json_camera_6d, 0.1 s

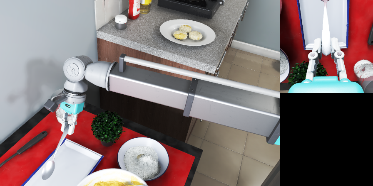R -220 110 775, -25 92 29, -89 -33 30, 13. Camera 766, 7 -76 -65
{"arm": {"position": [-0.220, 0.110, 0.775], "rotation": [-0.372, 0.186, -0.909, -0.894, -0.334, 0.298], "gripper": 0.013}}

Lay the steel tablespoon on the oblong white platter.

{"arm": {"position": [-0.223, 0.115, 0.774], "rotation": [-0.384, 0.235, -0.893, -0.893, -0.339, 0.295], "gripper": 0.000}}
